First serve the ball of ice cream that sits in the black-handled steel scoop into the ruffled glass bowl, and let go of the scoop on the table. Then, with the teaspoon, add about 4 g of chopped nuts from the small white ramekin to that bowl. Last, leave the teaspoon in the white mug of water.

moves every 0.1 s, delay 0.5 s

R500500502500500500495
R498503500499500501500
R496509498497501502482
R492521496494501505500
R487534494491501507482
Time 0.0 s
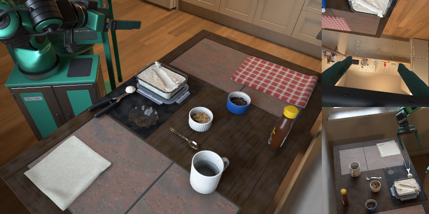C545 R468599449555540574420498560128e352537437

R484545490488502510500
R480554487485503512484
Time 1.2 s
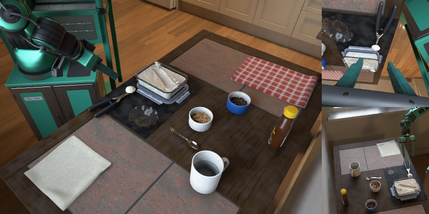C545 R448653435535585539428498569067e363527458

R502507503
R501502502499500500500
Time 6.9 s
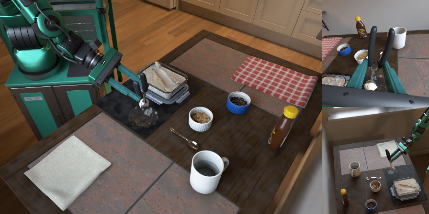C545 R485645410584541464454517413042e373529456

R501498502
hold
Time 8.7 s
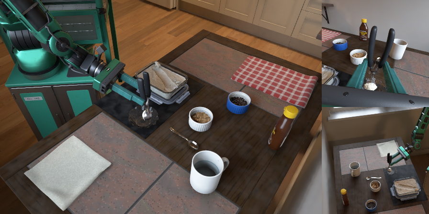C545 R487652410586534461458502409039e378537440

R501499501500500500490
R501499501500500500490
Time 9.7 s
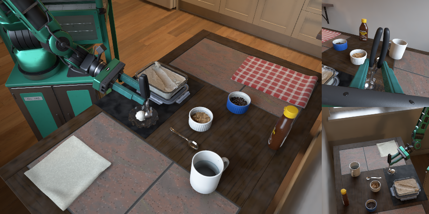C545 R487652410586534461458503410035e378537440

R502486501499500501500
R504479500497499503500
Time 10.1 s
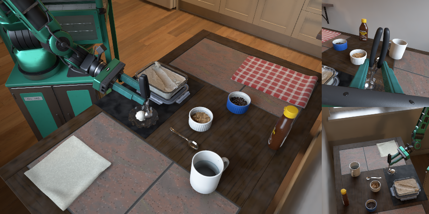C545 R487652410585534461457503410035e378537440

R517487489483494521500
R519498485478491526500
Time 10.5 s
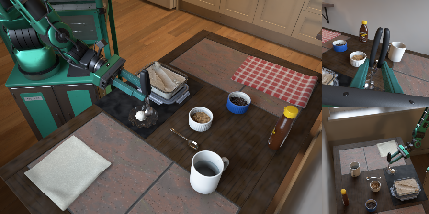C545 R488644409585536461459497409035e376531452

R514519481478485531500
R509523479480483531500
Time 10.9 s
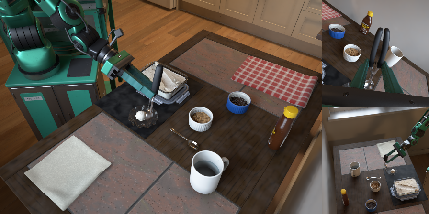C545 R496643402574553458479459411035e380528460

R496528475484478532500
R491528473487476532500
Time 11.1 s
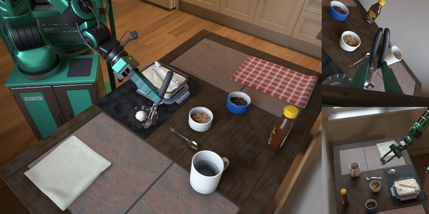C545 R499647398565562457500443418035e385530458

R487526472489476532500
R483523470491475531500
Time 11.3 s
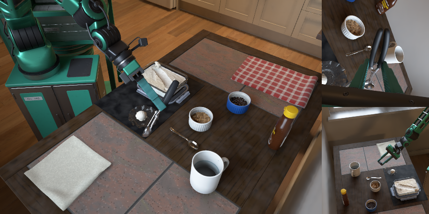C545 R500654391553572456532435431035e390533454

R481521469493474531500
R478519466496474530500
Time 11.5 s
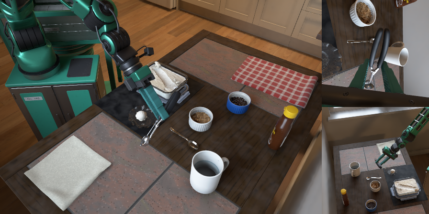C545 R499661386542579456558439446035e396537451

R478518468498475528500
R482519474499480521500
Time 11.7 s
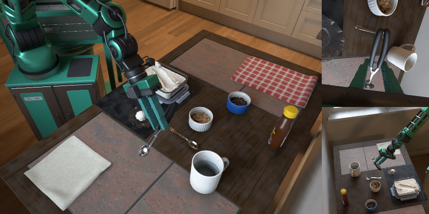C545 R496666379531585457579452462035e401540447

R487521481499486515500
R493521490499492508500e516524481
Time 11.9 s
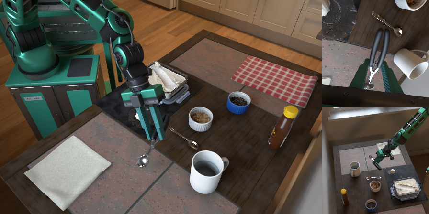C545 R492671372519589459594471481035e407544445

R498519498
R499513500
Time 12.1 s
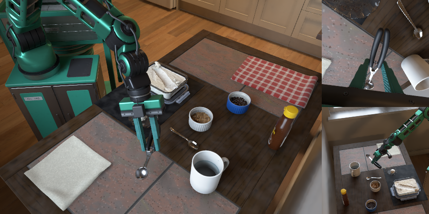C545 R488674367511591461599486494035e412549443

R500507501500500500532
hold
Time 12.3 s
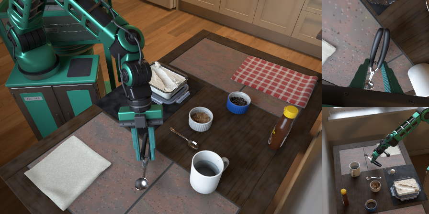C545 R485679362504592461600497505035e416553441

R500499501
hold
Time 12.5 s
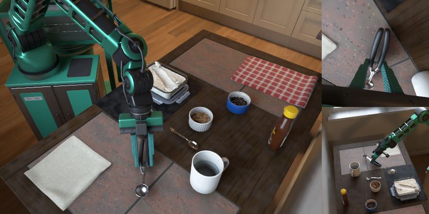C545 R484684361503592461600500508035e418555439

hold
hold
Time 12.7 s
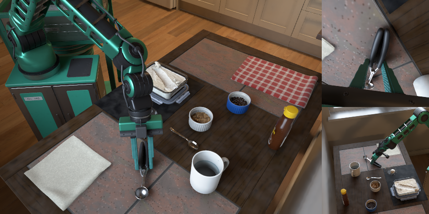C545 R484685361503592461600500508035e418556438

hold
hold
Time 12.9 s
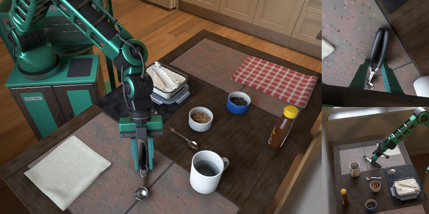C545 R484685361503592461600500508061e418556438

R500494503
R500488507500500500497
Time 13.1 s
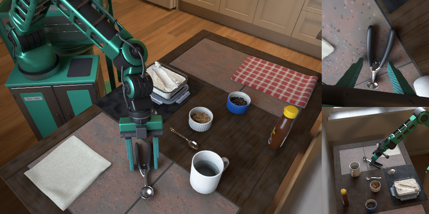C545 R484685361503592461600500508067e418556438

R502479514500498500500
R506475521500494500500
R514475532499488500500
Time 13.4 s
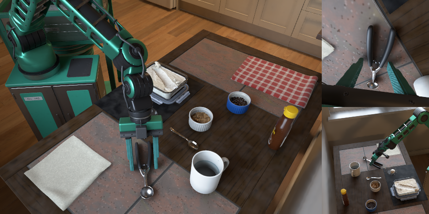C545 R484685361503592461600500508067e418556438

R522479541499482500500
R530485549499477499478
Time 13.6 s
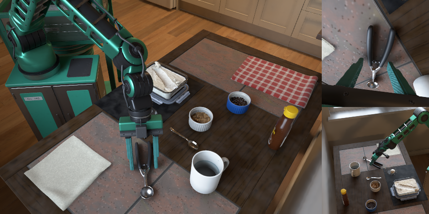C545 R484683362503592461600500508067e418555439

R533491550499474499473
R535496552498473499500
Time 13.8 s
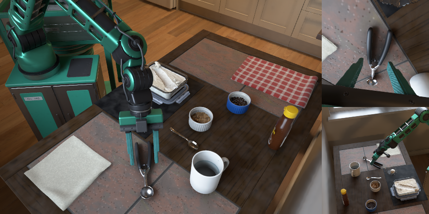C545 R485678366505592461599500512067e416551443

R534501549497474498500e504502501
R528508537497480498500e507507494
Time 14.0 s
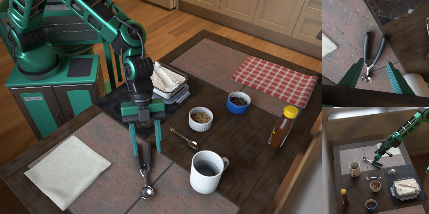C545 R490673375510592461597500525064e414547448

R520512522498486499500
R514513511499492499500
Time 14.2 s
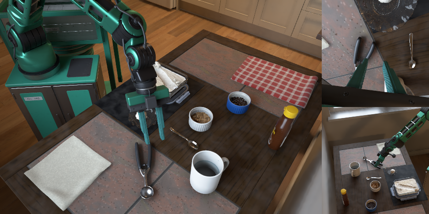C545 R497672385518591463591500542037e413545452

R507510503
R503506500
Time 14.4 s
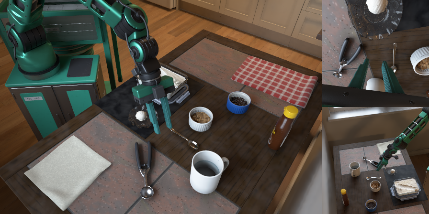C545 R505672395526590465581500559037e414543454

hold
hold
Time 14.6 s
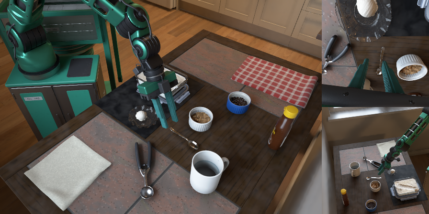C545 R510675401530589467573501568037e415545454

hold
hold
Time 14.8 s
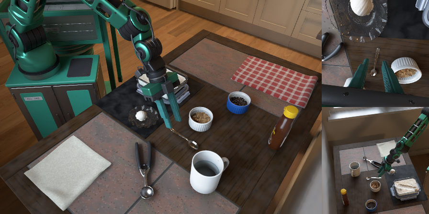C545 R511677401531589467572500569037e417546453

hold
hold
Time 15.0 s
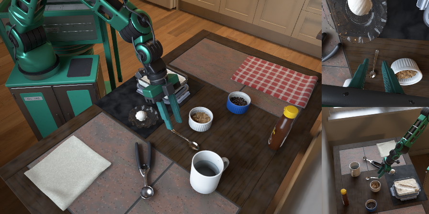C545 R511678401531589467572500569037e417546453

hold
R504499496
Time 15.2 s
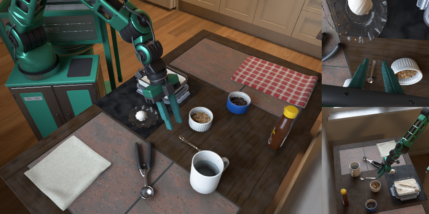C545 R511678401531589467572500569037e417546453

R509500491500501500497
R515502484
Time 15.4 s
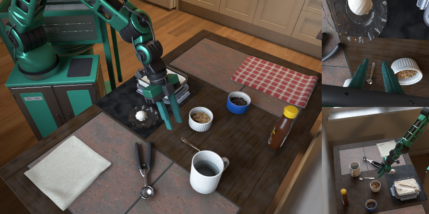C545 R511677400531589467572500569037e417546453

R520502478500502500500
R523503475
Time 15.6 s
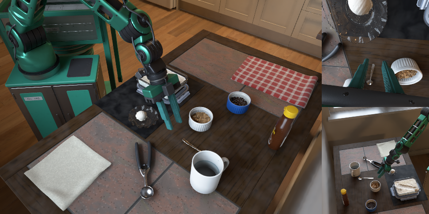C545 R511677400531589467572500569037e417546453

R521503478499502500500e521525488
R516506483499502499496e519522490
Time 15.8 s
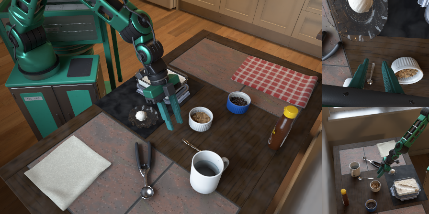C545 R514678398531589467573500568037e418548452

R512508489499501499494e515520490
R506511492e514518492
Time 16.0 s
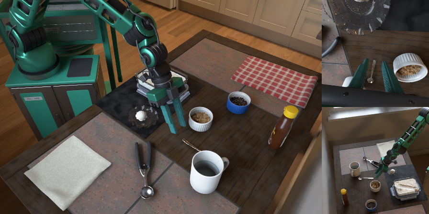C545 R518678392530589467574500567033e421551450

R505512496e514516496
R503509497e512514496
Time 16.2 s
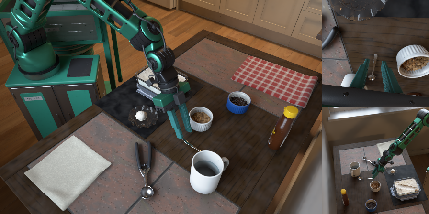C545 R521679388529589466575500567034e425555449

R503506499e510512495
R501503500e506510494
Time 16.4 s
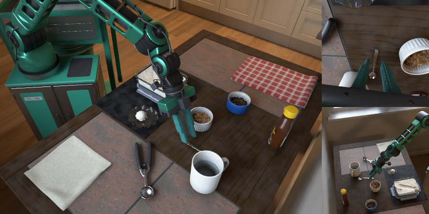C545 R524682385530589466575500566028e428558448

hold
hold
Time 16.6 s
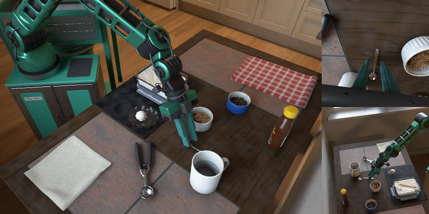C545 R525684384530589466575500566028e431559449

R500498501500500500472
hold
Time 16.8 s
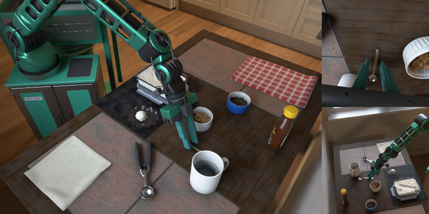C545 R526685384530589466575500566028e432560450

R500499501
hold
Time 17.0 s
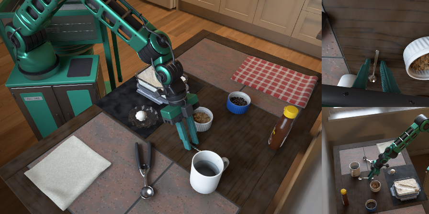C545 R526686384530589466575500566028e432560450

hold
hold
R500494501
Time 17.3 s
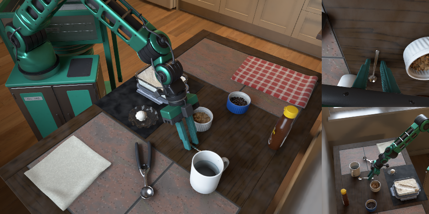C545 R526686384530589466575500566027e432560450

R500487502e502502500
R500476506502502501500e502498506
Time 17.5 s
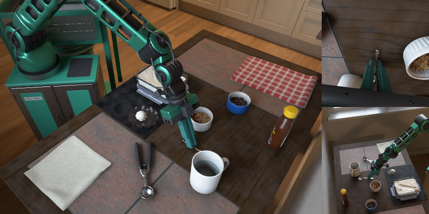C545 R526686384530589466575500566007e432560450

R502468512504504503500
R504464523507508505500
R505466534511513508500
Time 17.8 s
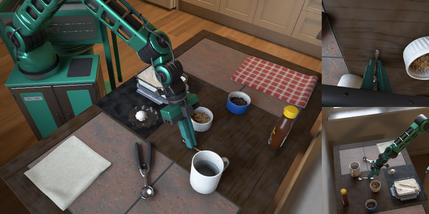C545 R526685384530589466575500566007e432560450

R508468544515517510500e519516506
R510473548518519511500e525525501
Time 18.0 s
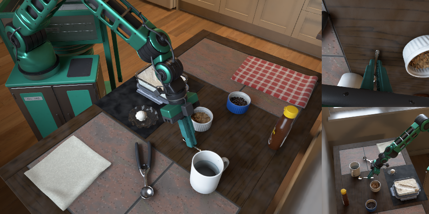C545 R526681384529590466576500565007e432558453

R512476551521521511500
R511479547522522510500
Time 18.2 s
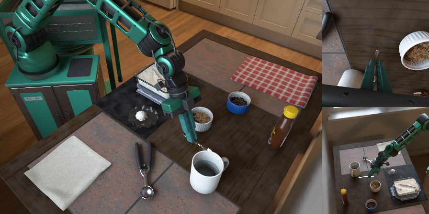C545 R527674388525592469579499561007e432556456

R511483545523522508500
R511487541523521505500
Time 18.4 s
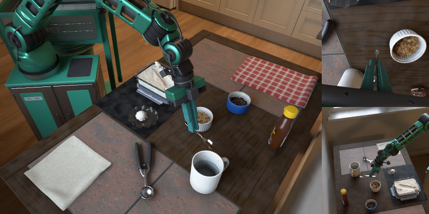C545 R528668394518595474584499554007e434557459

R510491535522520503500
R508493530520518502500
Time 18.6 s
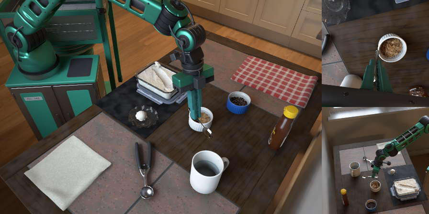C545 R530663405508599485591499542007e439561460

R505496522515513501500
R503498514510509500500
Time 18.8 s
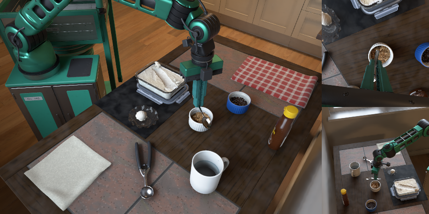C545 R533658414500600501597499526007e443567457

R501499508506505500500
hold
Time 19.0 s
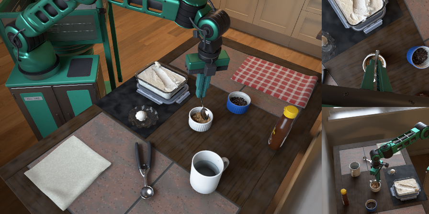C545 R535656422499599516599499511007e444572452

hold
hold
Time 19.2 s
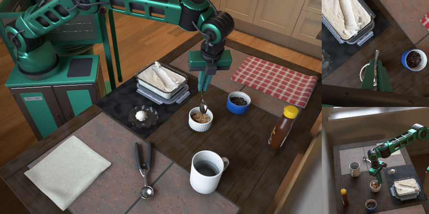C545 R537654429501595531600500498007e444575447

hold
hold
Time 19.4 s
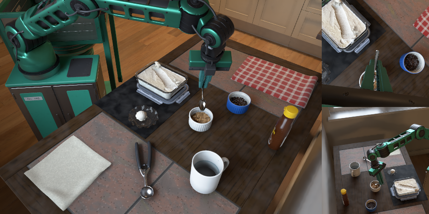C545 R538654430502593535600500493007e443576445

R499501501
hold
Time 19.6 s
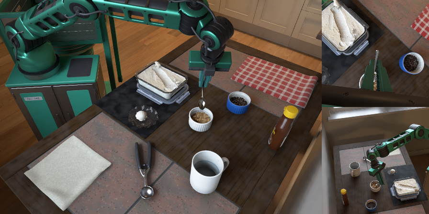C545 R538654430502593536600500493007e443576445

hold
R499499502
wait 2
